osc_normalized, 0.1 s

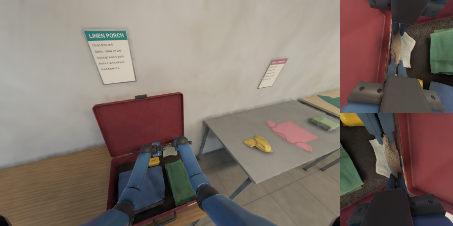R 693 -41 131, 51 16 -85, 81 25 53, 8. L 661 57 128, 56 -41 -72, -82 -18 -54, 8. Base. Head 0 38. Camera 119 1 916, 79 0 -62, 0 -100 0

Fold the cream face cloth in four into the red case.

[-0.052, -0.016, -0.016, 0.013, -0.058, -0.004, 0.90, -0.053, -0.016, -0.017, 0.013, -0.058, 0.001, 0.91, 0.000, 0.000, 0.000, 0.000, 0.000]
